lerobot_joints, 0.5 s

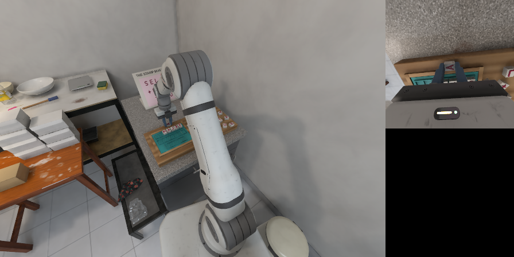R joints -9 34 95 0 51 -4, 619 90 57, 0 0 -100, 23 -97 0, 25. Torso joints 474. Base. Head -17 46. Camera 1 126 637, 66 -20 -72, -29 -96 0
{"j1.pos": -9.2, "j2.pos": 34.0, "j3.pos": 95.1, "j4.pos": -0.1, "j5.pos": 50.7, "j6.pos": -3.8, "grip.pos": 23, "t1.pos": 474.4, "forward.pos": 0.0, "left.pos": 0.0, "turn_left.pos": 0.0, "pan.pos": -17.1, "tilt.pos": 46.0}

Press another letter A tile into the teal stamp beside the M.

{"j1.pos": -9.2, "j2.pos": 32.3, "j3.pos": 94.3, "j4.pos": -0.1, "j5.pos": 53.2, "j6.pos": -3.2, "grip.pos": 0, "t1.pos": 474.4, "forward.pos": 0.0, "left.pos": 0.0, "turn_left.pos": 0.0, "pan.pos": -17.1, "tilt.pos": 45.9}
